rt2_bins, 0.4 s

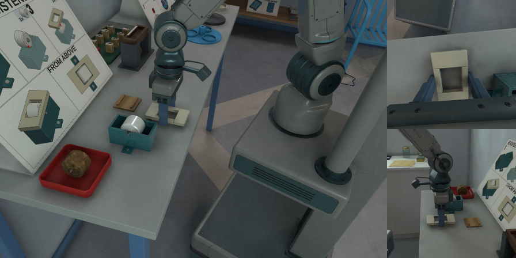R 352 254 15, 0 0 -100, -29 96 0, 59. Camera 10 794 515, 33 -68 -65, -86 -50 9

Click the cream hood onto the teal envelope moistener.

0 129 133 157 128 128 128 141
